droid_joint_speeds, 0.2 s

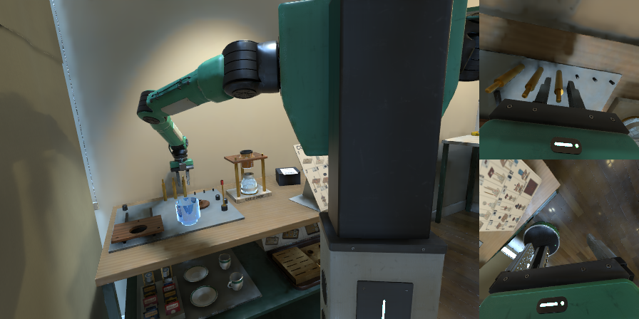R joints 123 69 -107 116 -73 98 -134, 480 -367 472, 0 0 -100, 0 -100 0, 110. L joints 70 64 -101 57 98 -61 23, 573 665 83, -1 0 -100, 51 -86 -1, 34. Torso joints 740. Base. Camera -578 164 461, 96 17 -22, 16 -98 -7

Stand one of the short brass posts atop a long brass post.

[0.00, 0.00, 0.00, 0.00, 0.00, 0.00, 0.00, 0.00, -0.17, -0.11, 0.04, -0.17, 0.06, 0.11, -0.08, 0.69, 0.000, 0.000, 0.000, 0.00]
